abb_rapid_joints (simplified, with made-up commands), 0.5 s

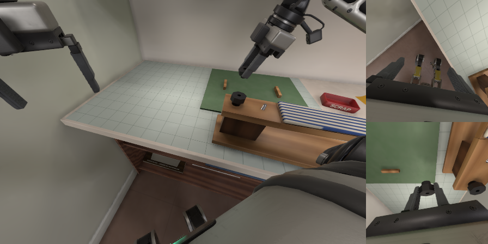R joints -22 95 48 108 -71 95 -35, 378 -385 162, 24 22 -95, -85 51 -10, 34. L joints 132 28 -105 97 -53 92 -115, 393 91 204, 0 0 -100, 0 -100 0, 110. Torso joints 330. Base. Camera 112 -35 332, 62 -30 -72, -43 -90 0
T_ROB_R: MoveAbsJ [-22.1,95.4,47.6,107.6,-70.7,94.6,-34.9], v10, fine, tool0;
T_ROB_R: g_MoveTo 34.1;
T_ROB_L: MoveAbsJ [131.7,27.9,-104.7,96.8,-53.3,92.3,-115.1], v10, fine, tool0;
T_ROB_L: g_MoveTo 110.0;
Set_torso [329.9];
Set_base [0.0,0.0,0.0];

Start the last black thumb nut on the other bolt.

T_ROB_R: MoveAbsJ [-26.1,104.4,49.5,108.2,-61.0,106.8,-73.5], v150, fine, tool0;
T_ROB_R: g_MoveTo 20.0;
T_ROB_L: MoveAbsJ [131.8,27.8,-104.7,96.6,-53.2,92.5,-115.2], v10, fine, tool0;
Set_torso [328.6];
